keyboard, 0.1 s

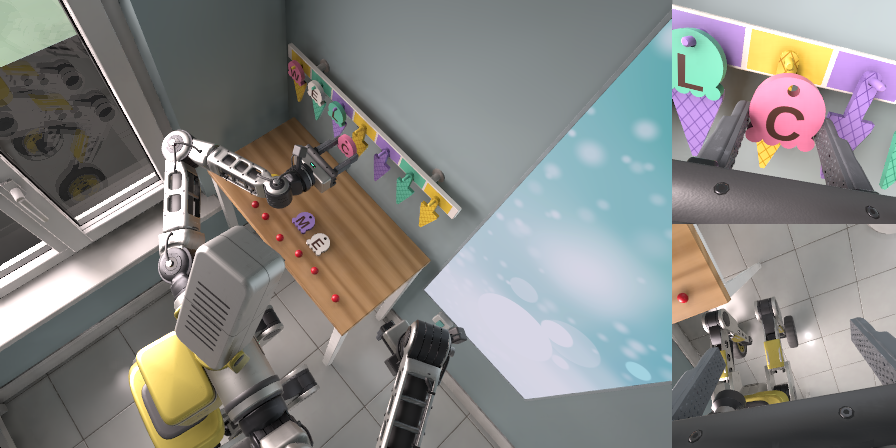R 198 891 121, 0 100 0, 54 0 -84, 110. L 95 907 638, 77 2 64, 64 0 -77, 57. Base. Camera 1178, 7 90 43, 100 -8 0

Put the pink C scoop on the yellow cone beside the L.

L> d3 r1 w2 x10
